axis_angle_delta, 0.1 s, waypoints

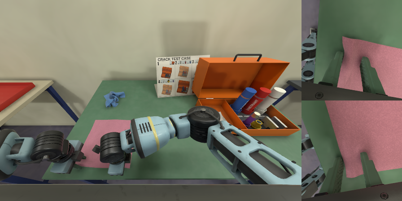R 280 128 13, 2 3 -100, 100 0 2, 30. L 285 328 13, 2 0 -100, 100 -1 2, 31. Base. Head 0 44. Camera 148 0 549, 72 0 -69, 0 -100 0

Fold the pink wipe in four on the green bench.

right position: 0.2 0.0 -0.2; rotation: 0.01 0.65 0.76 0.5; gripper: 2.8
left position: 0.2 0.0 -0.2; rotation: 0.52 0.85 0.08 0.7; gripper: 2.9
base: 0.0 0.0 0.0
head: 0.0 0.1
